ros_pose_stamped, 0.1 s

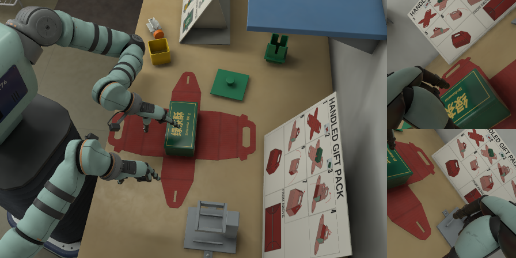R 499 20 163, 0 0 -100, 85 53 0, 60, tips 13 -11 103, 13 88 104, 5 37 63. L 451 215 97, 19 5 -98, -86 -48 -19, 61, tips 13 10 103, 13 -89 104, 5 -37 62. Base. Camera 820 -265 1090, -24 45 -86, 89 45 -2
right_pose: {position: {x: 0.4995, y: 0.0199, z: 0.1625}, orientation: {x: -0.486, y: -0.874, z: 0.001, w: 0.001}}
right_gripper: {position: 0.0602}
right_thumb: {thumb_x: 0.0127, thumb_y: -0.0105, thumb_z: 0.1032}
right_index: {index_x: 0.0129, index_y: 0.0875, index_z: 0.1043}
right_middle: {middle_x: 0.0054, middle_y: 0.0370, middle_z: 0.0625}
left_pose: {position: {x: 0.4510, y: 0.2148, z: 0.0972}, orientation: {x: -0.857, y: 0.506, z: -0.069, w: 0.068}}
left_gripper: {position: 0.0606}
left_thumb: {thumb_x: 0.0127, thumb_y: 0.0101, thumb_z: 0.1034}
left_index: {index_x: 0.0133, index_y: -0.0894, index_z: 0.1037}
left_middle: {middle_x: 0.0050, middle_y: -0.0368, middle_z: 0.0624}
base: {forward: 0.0000, left: 0.0000, turn_left: 0.000}

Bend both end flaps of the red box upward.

right_pose: {position: {x: 0.5024, y: 0.0212, z: 0.1569}, orientation: {x: -0.486, y: -0.874, z: 0.002, w: 0.001}}
right_gripper: {position: 0.0532}
right_thumb: {thumb_x: 0.0127, thumb_y: -0.0045, thumb_z: 0.1042}
right_index: {index_x: 0.0129, index_y: 0.0815, index_z: 0.1054}
right_middle: {middle_x: 0.0055, middle_y: 0.0370, middle_z: 0.0625}
left_pose: {position: {x: 0.4477, y: 0.2278, z: 0.0954}, orientation: {x: -0.853, y: 0.514, z: -0.064, w: 0.065}}
left_gripper: {position: 0.0542}
left_thumb: {thumb_x: 0.0127, thumb_y: 0.0051, thumb_z: 0.1044}
left_index: {index_x: 0.0123, index_y: -0.0794, index_z: 0.1027}
left_middle: {middle_x: 0.0049, middle_y: -0.0369, middle_z: 0.0626}
